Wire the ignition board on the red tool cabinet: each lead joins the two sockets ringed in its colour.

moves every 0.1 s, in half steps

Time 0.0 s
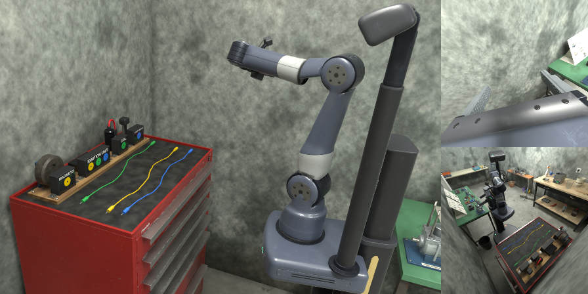C524 R555576591565540565571499430110e584551501

hold
B505498500
B517494500
B531488500
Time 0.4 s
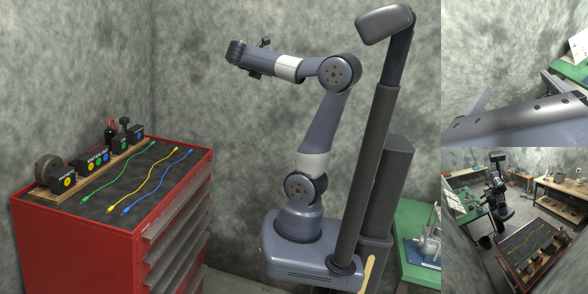C524 R552576593564540565571499430110e581551503

B543484500
B548482501
B546483501
B536486500
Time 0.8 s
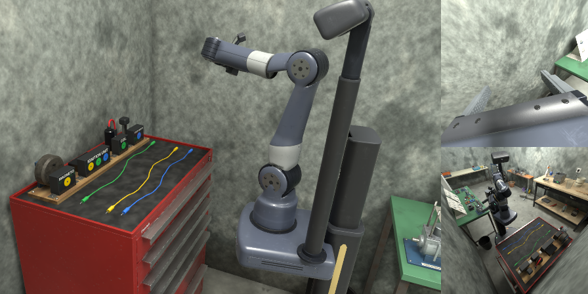C524 R534576603564540565571499430110e563551513

B521492500
hold
hold
hold
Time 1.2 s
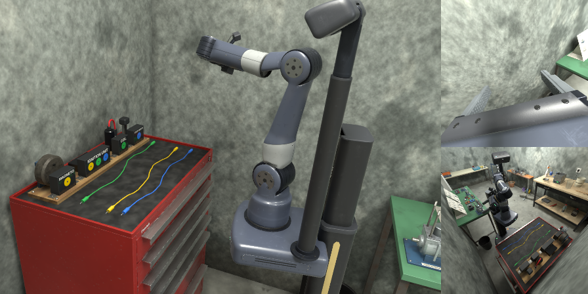C524 R530576605565540565571499430110e558551516

hold
hold
hold
hold
R491504491496500502460
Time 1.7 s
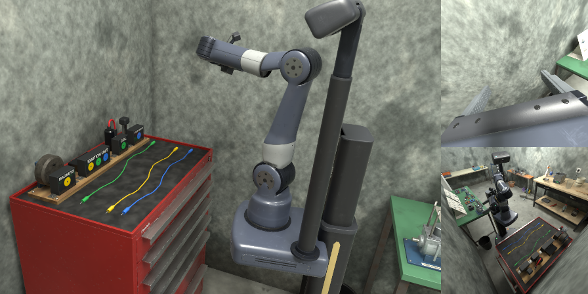C524 R530576606564540565571499430110e558551516

R480508478491498504460
R464516462487498509460
R448524445480496514460
R434534430475496517460
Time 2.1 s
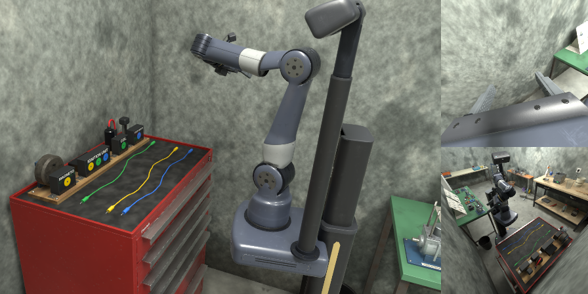C524 R522579598560551562573497432083e558551517

R429538424473496518460
R425542421472496516460
R424542419470496517467
R425544421471494519500
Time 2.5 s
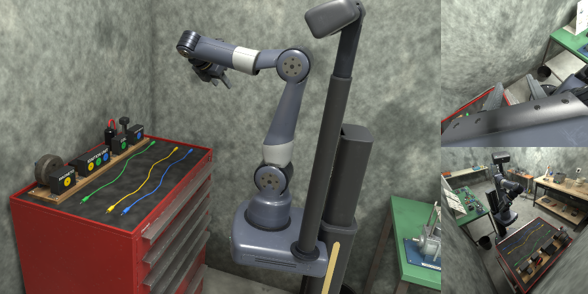C524 R508587583552567553575493435052e554551520

R424546419471494519500
R427546420473496518500
R425548421472496516500
R425550421470496517500
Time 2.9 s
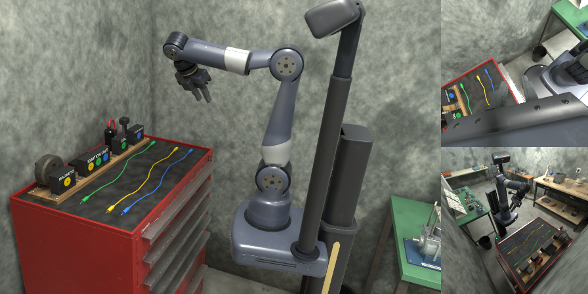C524 R490598563539584538580490440032e548551522

R425552421471496519500
R428554422471496519500
R428556422471496519500
R429558424469494520500
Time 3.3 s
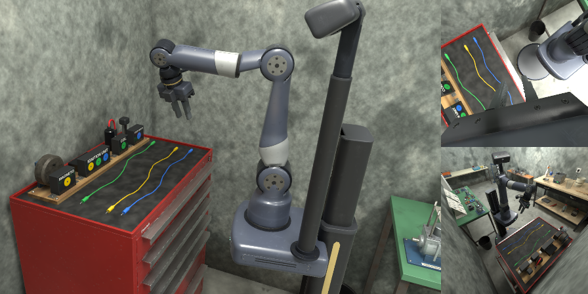C524 R474609546527594521583489445032e541551522

R429560424469494520500
R430560425469496520500
R430564425468496520500
R434566430468494520500
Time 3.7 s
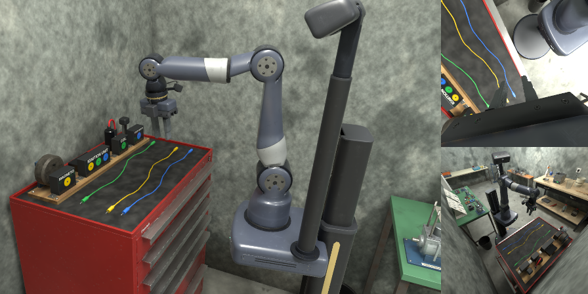C524 R460621532515599503586489450032e534553522

R436568433469494522500
R440568438467494523500
R448568443466496521500
R453570450466496521500
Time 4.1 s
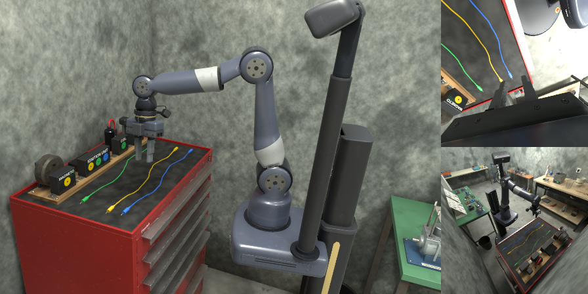C524 R445637516498597477590491457032e526554523

R456570457467494523500
R465566466469494522500
R473566473468494520500
R482562482469496520500
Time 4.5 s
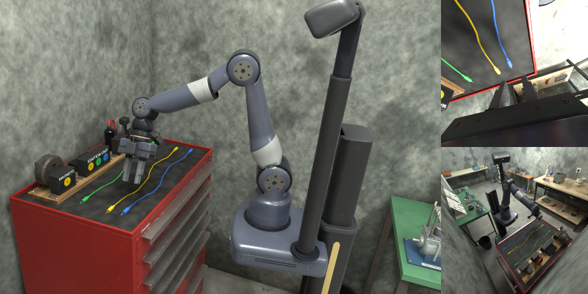C524 R437652507486588454593496463032e518558525

R488552490473498518500
R496534497482498513500
R501522502490498507500
R501510502
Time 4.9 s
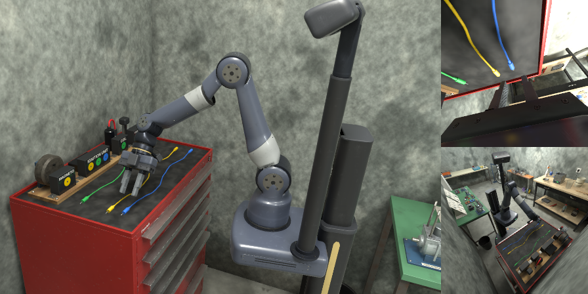C524 R435660506479578442594500465032e512560528

R501502502498500501500
hold
hold
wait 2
R504498500
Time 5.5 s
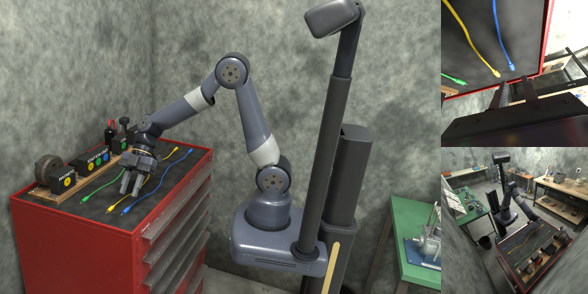C524 R435661506478578441594500465032e511561528

hold
hold
hold
R501508497
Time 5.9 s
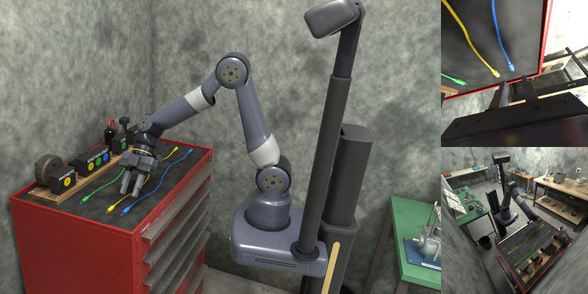C524 R436661506478578441594500465032e512560528

R500518496
R497532495
R496540493
R496538493
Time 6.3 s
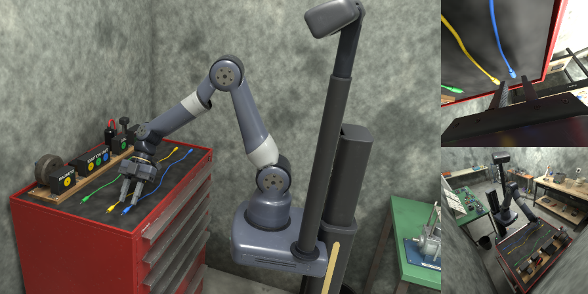C524 R435668504478578441594500465032e507563529

R496532493500502500500
R499526494
R500516496
R502508499
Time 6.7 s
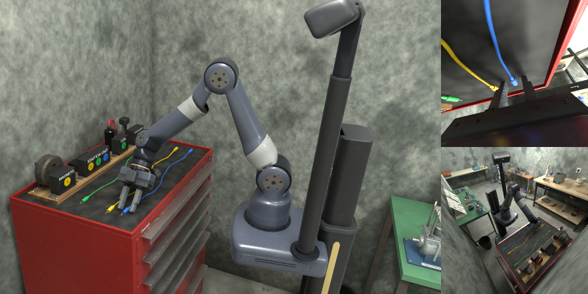C524 R434673503478578441593500464032e503565528

hold
hold
R501498502500500500468
hold
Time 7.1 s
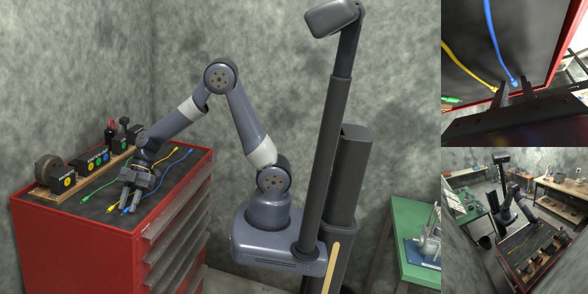C524 R434673503478578441593500465025e503565528

hold
hold
hold
hold
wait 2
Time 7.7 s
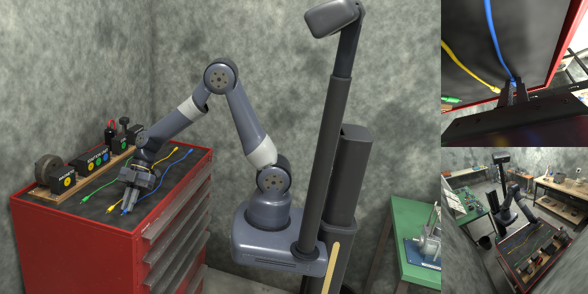C524 R434673503478578441593500465010e503565529

R502488499500504500500
R503474501501508502500
R502452504503516501500
R501436506502524499500
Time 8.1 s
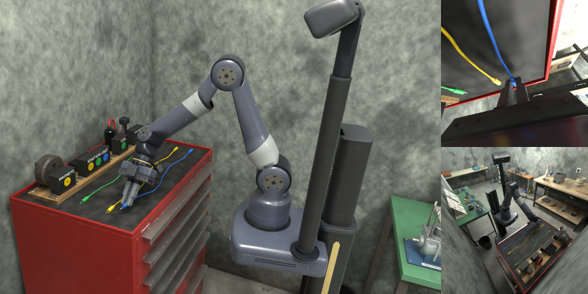C524 R434666504473578444590500456010e508562527

R499432516502530499500
R496442529502534499500
R494456543502538499500
R493470550502536499500
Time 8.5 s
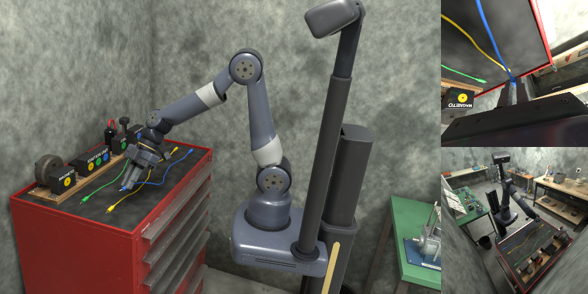C524 R433655511460579454575500434010e521556526

R490480556500536500500
R490490561500536500500
R491494567500536500500
R491496567500536500500
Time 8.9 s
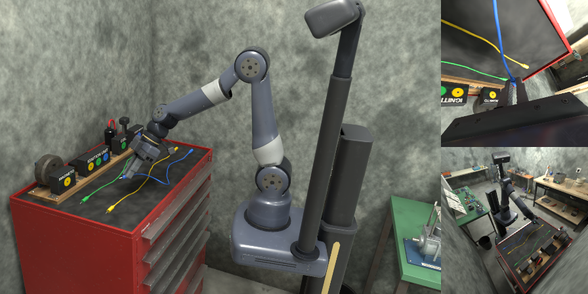C524 R431653524449579466555500416010e525555527

R491498567500536500500
R491498567500536500500
R491498567500538500500
R491498567503538501500
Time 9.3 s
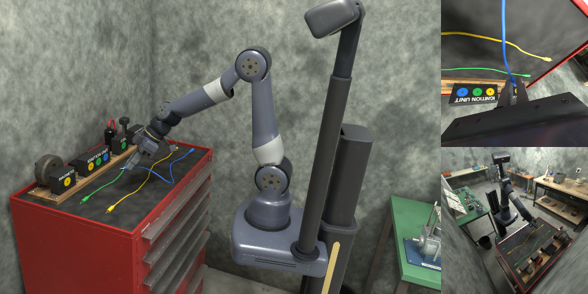C524 R429653537443579479533499406010e526555529

R490496565503536501500
R490496565500536500500
R489498568500536500500
R490500565500536500500
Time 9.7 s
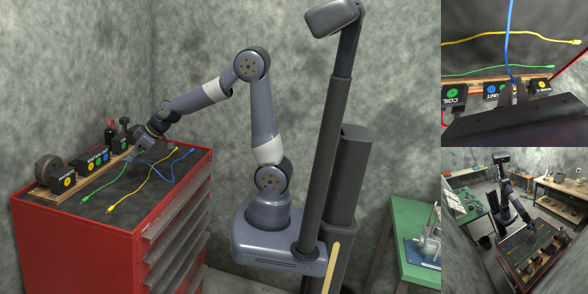C524 R426652553439580498503500400010e526555530

R489504563501536502500
R485510561501536502500
R482524554501536502500
R477536543499532503500
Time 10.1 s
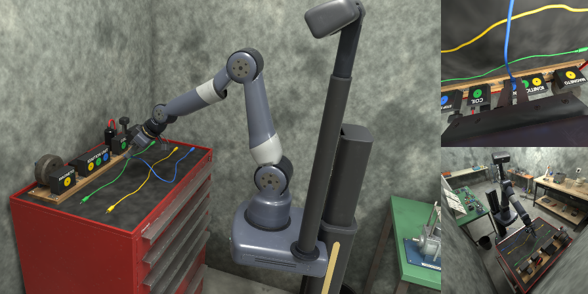C524 R422656566440579515476500403010e521557533

R469542528500524504500
R466540517502516504500
R468524511501510502500
R478508509
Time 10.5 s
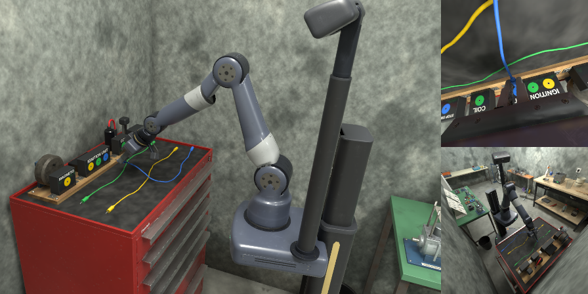C524 R415663570441578522466500406010e511562535

R489500505
hold
hold
hold
R495498507
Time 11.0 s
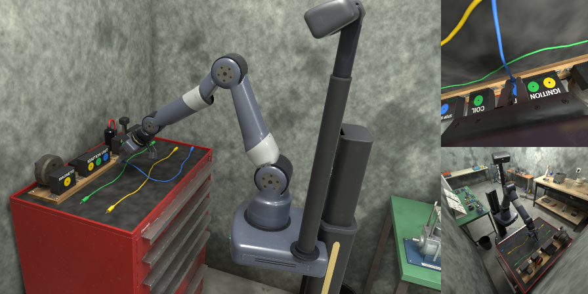C524 R414663570441578521466500406010e509563536

R484498512
R477500516
R476500514
R478498513501500502500
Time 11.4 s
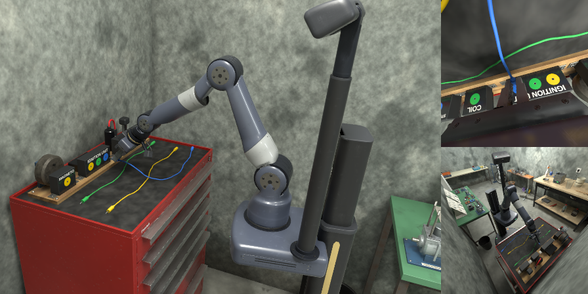C524 R409663573441578521466500406010e506565537

R480500510
R484498508
R485498505
R481498507
